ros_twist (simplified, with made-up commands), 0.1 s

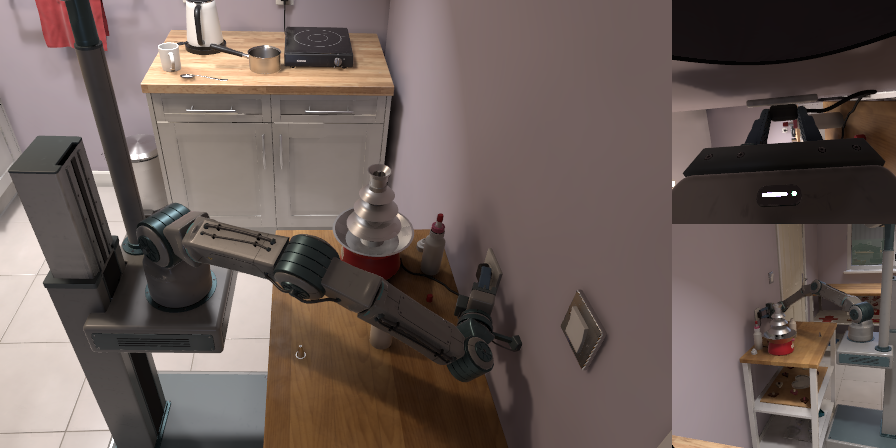R 747 -73 170, 34 94 0, -1 0 -100, 39. Base. Camera 383 -883 975, 3 78 -63, 100 -1 4

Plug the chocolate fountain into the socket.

twist: {linear: {x: -0.004, y: -0.005, z: 0.000}, angular: {x: 0.00, y: 0.00, z: 0.00}}
gripper: {position: 0.060}
cmd_vel: {linear: {x: 0.000, y: 0.000}, angular: {z: 0.00}}
